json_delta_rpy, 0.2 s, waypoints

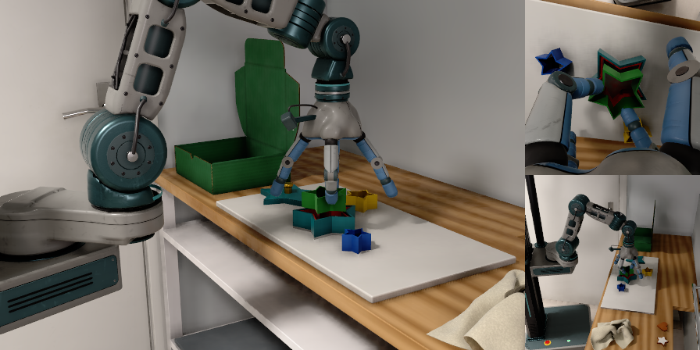R 479 -275 84, 0 0 -100, 80 60 0, 41, tips 0 -29 157, 99 0 155, 0 30 157, -102 0 154. Base. Camera -392 -979 410, 68 69 -26, 70 -71 -3

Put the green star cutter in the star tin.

{"arm": {"position": {"x": 0.0, "y": 0.0, "z": -6.5}, "rotation": {"roll": 0.0, "pitch": 0.0, "yaw": -0.6}, "grip": 0.16, "thumb": {"thumb_x": 0.0, "thumb_y": 7.4, "thumb_z": -2.7}, "index": {"index_x": -0.3, "index_y": 0.0, "index_z": 0.1}, "middle": {"middle_x": 0.0, "middle_y": -13.1, "middle_z": -5.2}, "ring": {"ring_x": 0.1, "ring_y": 0.0, "ring_z": 0.1}}}
